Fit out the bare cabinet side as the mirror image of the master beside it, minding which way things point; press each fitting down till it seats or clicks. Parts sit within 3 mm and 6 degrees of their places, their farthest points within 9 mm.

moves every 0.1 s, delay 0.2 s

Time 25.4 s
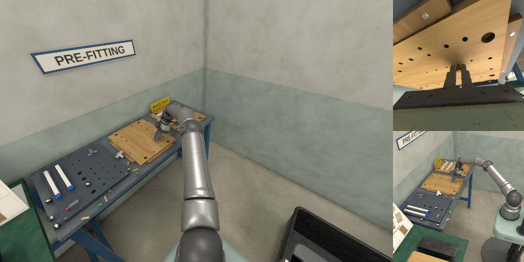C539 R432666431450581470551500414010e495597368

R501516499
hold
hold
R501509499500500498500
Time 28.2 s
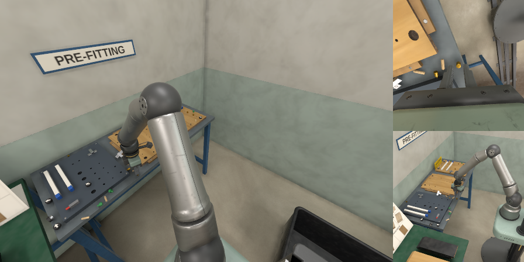C539 R421664367493600495557500418021e478544331

hold
R500504500
R499508500
R499509500
R500509500
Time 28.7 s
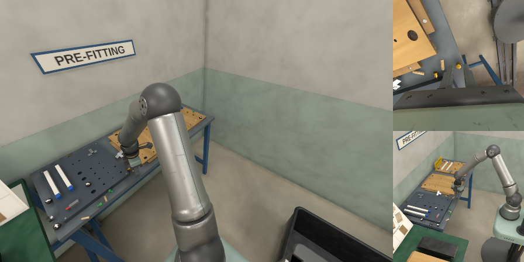C539 R421665367493600495557500418021e478544331

R500508500
R500506500
R500503500
hold
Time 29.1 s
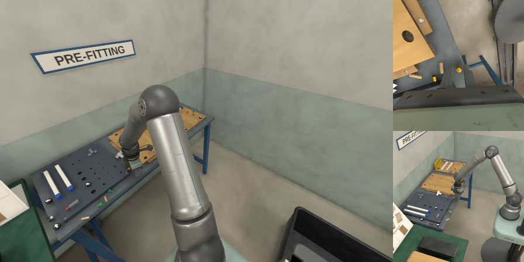C539 R421669367493600495557500418021e476546333

R500501500500500500479
hold
hold
hold
hold
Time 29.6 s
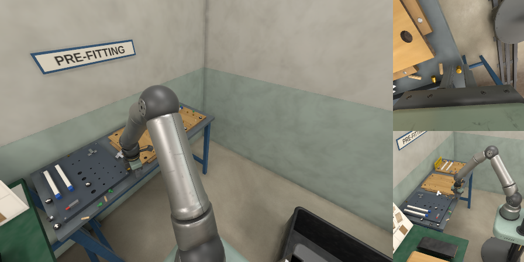C539 R421670367493600495557500418021e476546333

hold
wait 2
R500494502
R499488507500501500500
R495485522
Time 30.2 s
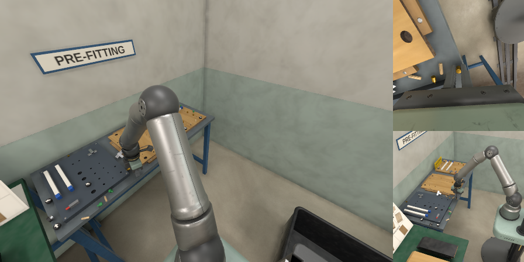C539 R421670367493600495557500418010e476546333

R490486538500502500500
R488489550500503500500
R487492555
R488496555501502500500
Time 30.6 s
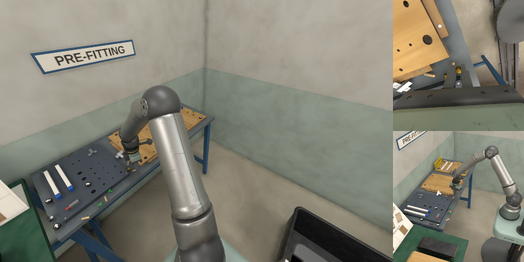C539 R418663379493600495555499416010e476550338

R489499551501503500500
R491502538
R494505524500501501500
R497505511
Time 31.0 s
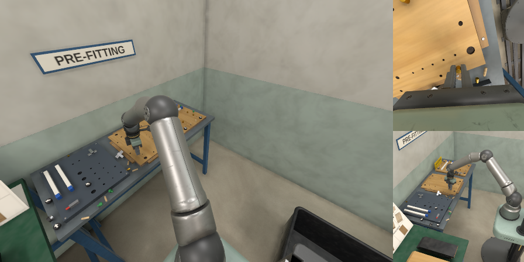C539 R413662402493600495552499414010e472563347

R499504504
hold
hold
R500500500
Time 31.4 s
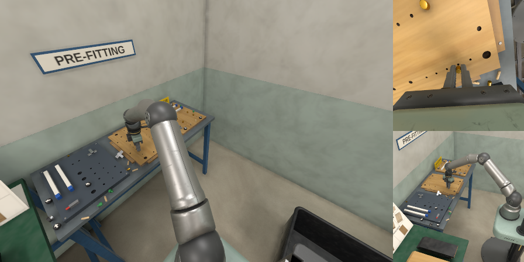C539 R412664407492600495552500414010e472566349

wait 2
R500502500501500499500
R500504499
R499505499
R500504500
R500503501
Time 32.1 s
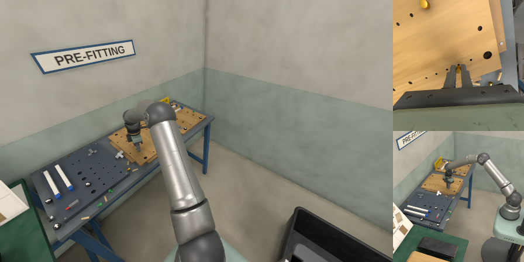C539 R412665406493600496552500414010e471566349

R501503500
R501503500500500499500
R500503500
R500503500
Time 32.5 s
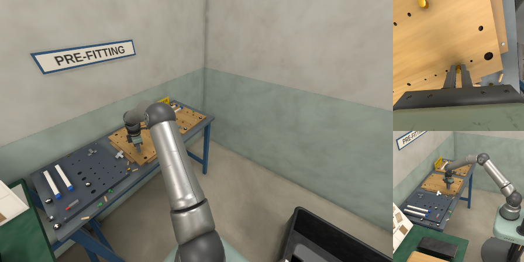C539 R412666406493600496552500414010e471567349

hold
hold
R501507499
R501512499499500499500
R501514499
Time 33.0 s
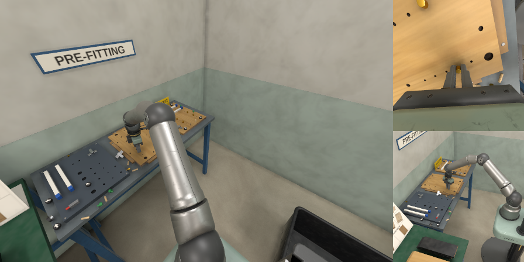C539 R412667407494600496551500414010e470567349

R501515499
R501515498
hold
hold
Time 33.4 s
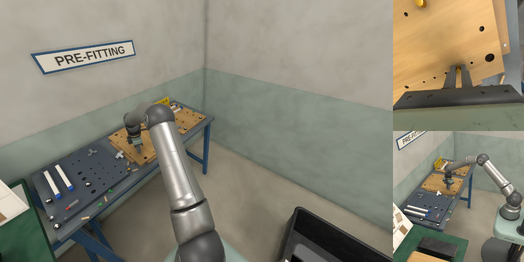C539 R412668407494600496551500414010e469568350

R501508499
R500503500500500500500
R500501500
R500500500500500500510
R500499500500500500508
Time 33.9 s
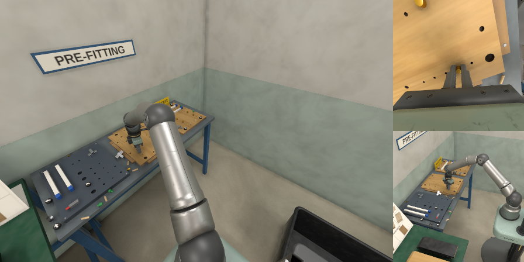C539 R412668406494600496551500414010e470568350

hold
hold
R500499500
R500491500
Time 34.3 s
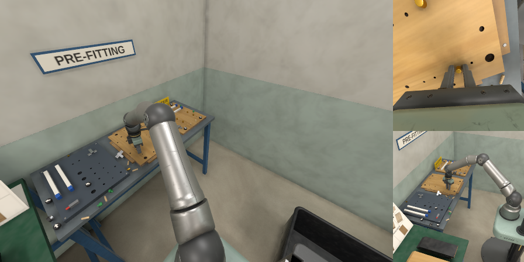C539 R412668406494600496551500414018e470567349

R498483500501502500500
R490482498504511500500
R482485495508522500505
R475489492511529502500
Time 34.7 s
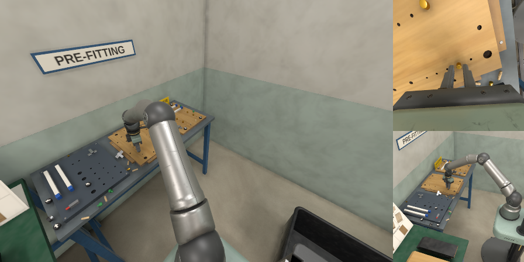C539 R411663406494600498548501412018e470566348

R473492492513532503500
R472495492513533505500
R472496492513533507500
R473498492513533509500
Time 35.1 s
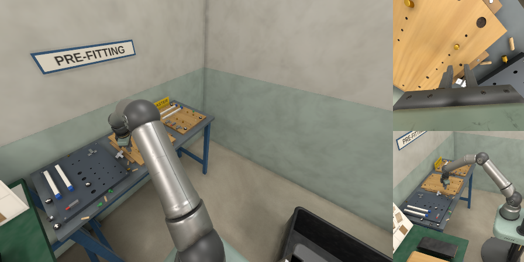C539 R400659403494598518506518402023e461558338

R472499492513531510500
R476503493511526510500
R482506495509521509500
R490506498505512505500
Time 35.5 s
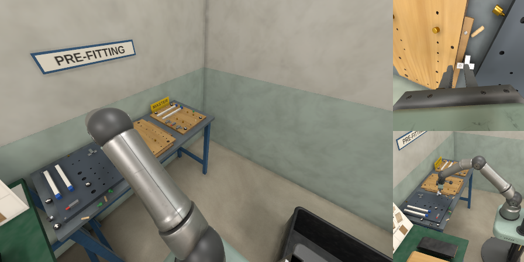C539 R387658400494591541454534418023e444557320

R496505499
R500502501500501500500
hold
hold
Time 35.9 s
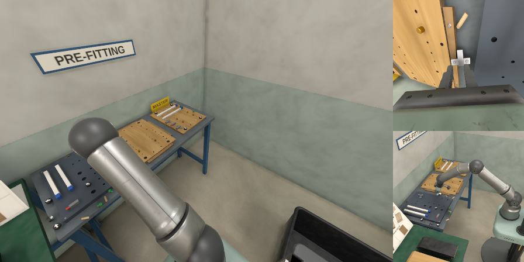C539 R385660399495589546444535425023e439559316

R501501500
hold
R500505501500501498500
R500509502499501497500
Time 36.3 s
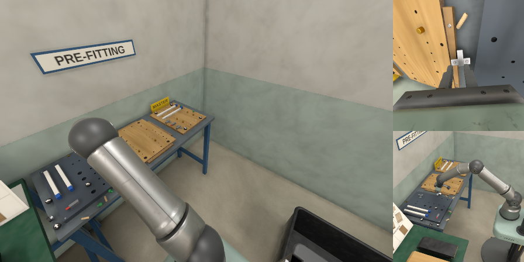C539 R385660399495589546444535425023e439559316

R500512502498502496500
R500511503499502496500
R499510502
R499507502
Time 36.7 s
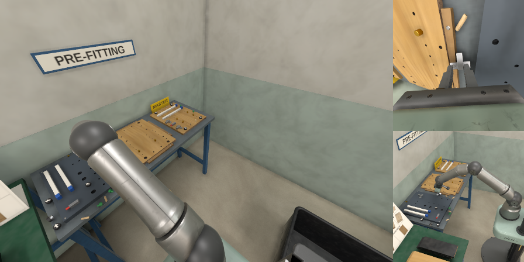C539 R385665400501590544444537426023e436564318

R500504502
R500503501
hold
R500500500500500500477
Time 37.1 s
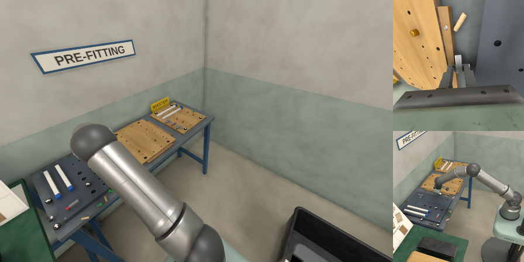C539 R384667401502590544444537426023e435565318

hold
hold
hold
hold
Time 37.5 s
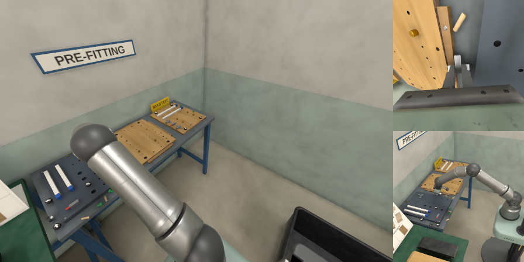C539 R384667401502590544444537426013e435566319

hold
R500492500
R502484501500499499500
R511482507498493496500
R522485515496486492500
R532489521494481490500
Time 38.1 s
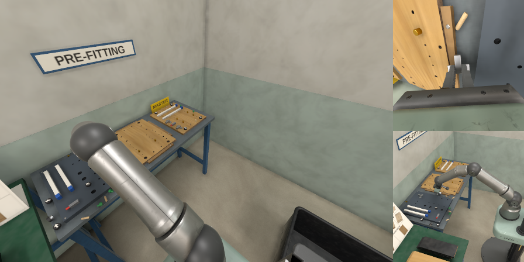C539 R385664401502590544444538426013e436564318

R537493523493477489500
R540496525493475488500
R540498526493475488500
R539499526493475490500
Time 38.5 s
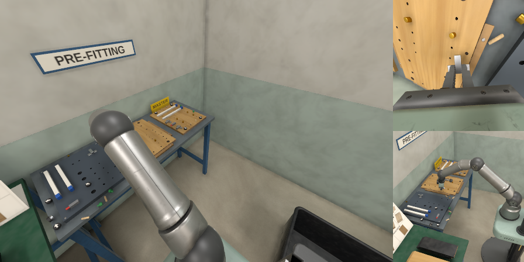C539 R400659410504593536477536410013e450560330

R540500525493474490500
R541500525492473490500
R540500525492474491500
R540501526492474492500
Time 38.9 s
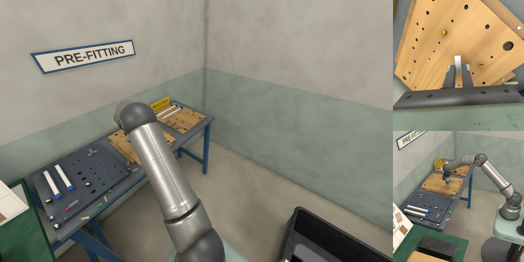C539 R415658420506595529514528405013e460560339

R539502525492473492500
R539503525492473493500
R537504523492475494500
R529506518494481496500
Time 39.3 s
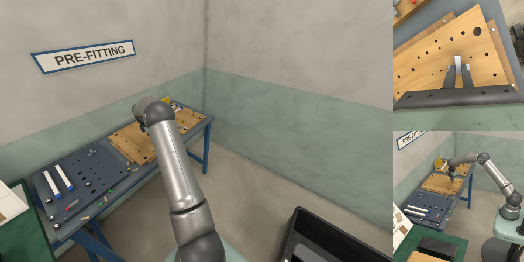C539 R433659431509598520554512416013e472566349

R519508512496487498500
R509506506498493499500
R503504502500498499500
hold
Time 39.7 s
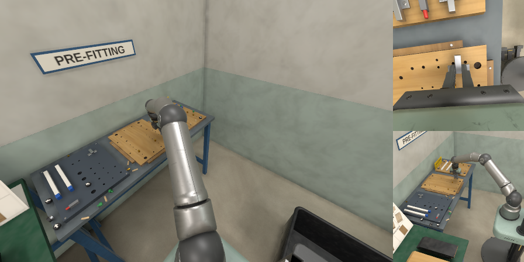C539 R446661439510599513576501435013e480573356

hold
hold
R500502501499500500500
R500504501499499501500
